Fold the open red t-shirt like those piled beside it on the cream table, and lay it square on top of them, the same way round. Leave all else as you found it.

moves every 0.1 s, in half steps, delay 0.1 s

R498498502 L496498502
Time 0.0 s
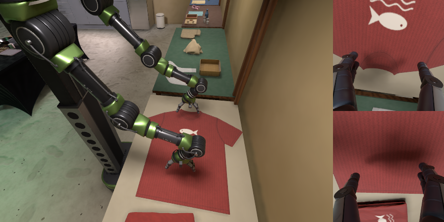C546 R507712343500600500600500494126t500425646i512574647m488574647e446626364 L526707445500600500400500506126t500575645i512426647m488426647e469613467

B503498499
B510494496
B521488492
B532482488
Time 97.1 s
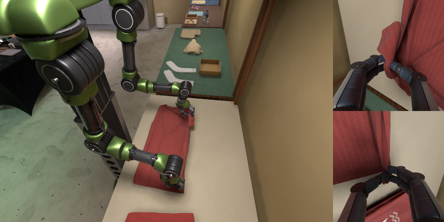C546 R503722322539592493590460483000t500494642i512507645m488507644e417646347 L528709436546588492413547516001t500508643i512490645m488490645e435646455

R477506505497500494500 L442512511500500498500
R479506506497500494500 L444516509
R479508506499500494500 L448520510
R481510504499500494500 L451524508500500502500
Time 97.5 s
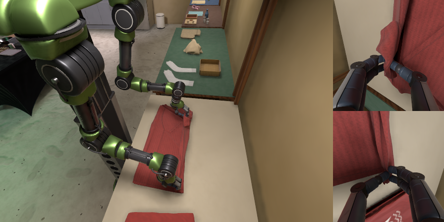C546 R500723323542590492589457484000t500494642i512507645m488507644e412645349 L520711438547588492414548516001t500508643i512490645m488490645e426644457

R481510504499500494500 L455528509
R484512502499500494500 L459530507500500504500
R486512502499500494500 L463532508502500504500
R488514503 L469534506501500506500
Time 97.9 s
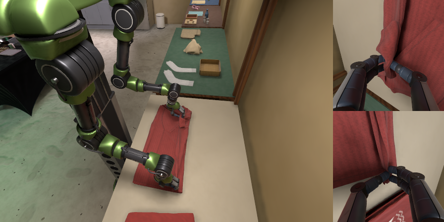C546 R497725323545589492587454484000t500494642i512507645m488507644e409644350 L513716439546588492413547516001t500508643i512490645m488490645e420642458

R488514503498500496500 L473536505501500506500
R492514501498500496500 L479536504501500506500
R492514501498500496500 L484534502501500506500
R496512500500500496500 L490530501501500506500
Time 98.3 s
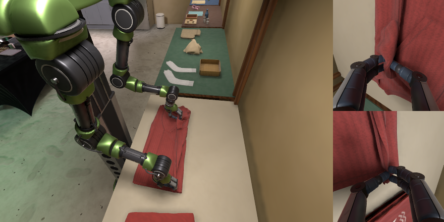C546 R496727323547588491586452485000t500494642i512507645m488507645e407644351 L509721440543590492412544516001t500508643i512490645m488490645e419641458

R496510502500500496500 L494526501
R498508500 L496520502502500504500
L498516502
R498504500
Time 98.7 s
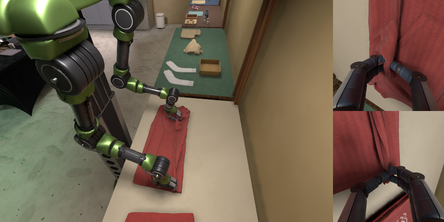C546 R495729323549587491585450485000t500494642i512507645m488507645e406644352 L508725440541591493411542516001t500508643i512490645m488490645e420642458

hold
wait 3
R496498502500500502500t500510496i500490496m500491496 L498500500500500502500t500487494i500513495m500513495
R494498501501500506500t500508497i500492497m500492497 L496500500500500504500t500488494i500512495m500511495
R492498501501500508500t500504499i500495498m500496498 L494500501501500506500t500492497i500509497m500508497
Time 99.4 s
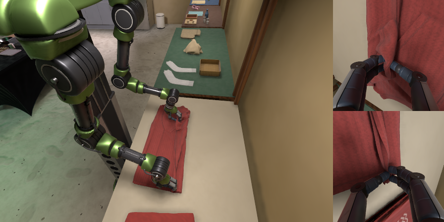C546 R495729323549587491585450485000t500494642i512507645m488507645e406644352 L508726440540591493410541516002t500508643i512490645m488490645e420642458

R492498501503500510500t500496502i500503500m500503501 L492500501501500508500t500502501i500500499m500500499
R492498501503500510500t500489503i500509501m500509501 L492500501501500508500t500509503i500494501m500494501
R492498501503500510500i500508501 L490500501501500508500t500510502i500493501m500493501
R492498501501500510500t500488502i500511501m500511501 L490500503501500506500t500512502i500490501m500490501
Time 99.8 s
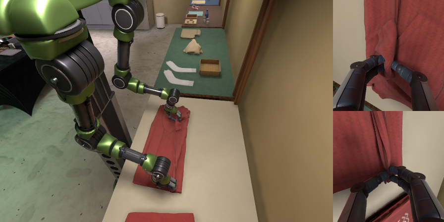C546 R494729324545589492588455484002t500490644i512510645m488510646e407644351 L507726440537593493409537517006t500511644i512488646m488488645e421643457

R492498501501500512500t500494501i500505501m500505501 L490500503501500506500t500506501i500495501m500495501
R492498503501500512500t500493500i500507500m500507500 L490502503501500506500t500506500i500494500m500494500
R492498503503500512500t500496500i500504500m500504500 L492502501501500508500
R492498503503500510500t500494500i500506500m500507500 L492500501501500508500t500505500i500494500m500495500
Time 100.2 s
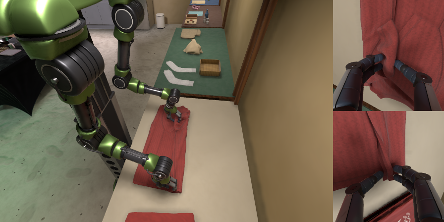C546 R493729324539592493590460484022t500480646i512519647m488519646e409644350 L505726441534594494408534517024t500521646i512480647m488480647e422643457

R492498501503500510500t500496500m500504500 L492500501501500508500t500503500i500496500
R492498501503500510500t500494500i500506500m500506500 L490500503501500506500t500505500i500494500m500494500
R492498501503500510500t500496500i500504500 L490500503501500506500i500497500m500496500
R492498501503500510500t500496500i500504500m500504500 L490500503501500506500t500504500i500496500m500496500
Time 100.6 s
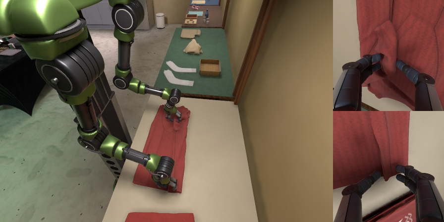C546 R491729324534594494592466483034t500474645i512525647m488525646e410645350 L504727441530595494406530517034t500526646i512475647m488475647e423643457

R490500501501500510500 L488502503501500506500
R486500502501500510500 L484502502501500506500
R481500504503500512500 L477502503503500508500
R475500505503500512500 L469502506503500508500
